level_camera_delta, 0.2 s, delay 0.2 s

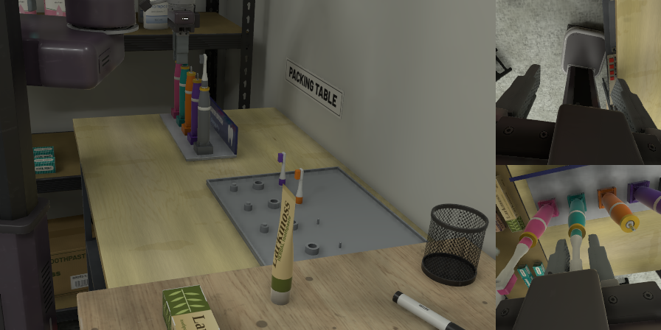R -157 355 1531, 0 100 1, 32 1 -95, 27. L -539 222 1412, 0 100 0, 100 0 -5, 94. Base. Camera 549, 2 39 92, 100 -5 0

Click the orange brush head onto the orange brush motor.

R464487464500500500500 L499500500 B500500500
